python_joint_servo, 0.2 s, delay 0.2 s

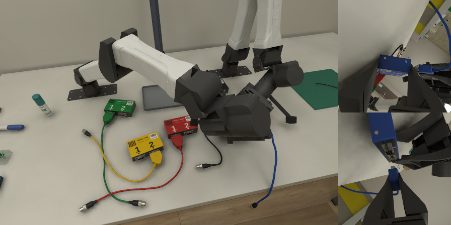R joints 39 62 33 45 41 -3, 434 171 93, -15 85 -51, -82 18 55, 15. L joints -7 0 156 -19 33 -109, 397 218 36, 47 -79 -39, 50 -12 86, 60. Camera 706 -84 499, -67 11 -73, 19 98 -3
right.servo_j([0.687, 1.082, 0.582, 0.786, 0.718, -0.051])
right.gripper.move(0.015)
left.servo_j([-0.115, -0.005, 2.718, -0.338, 0.575, -1.910])
left.gripper.move(0.060)

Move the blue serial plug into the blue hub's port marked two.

right.servo_j([0.687, 1.078, 0.612, 0.770, 0.694, -0.047])
right.gripper.move(0.005)
left.gripper.move(0.050)
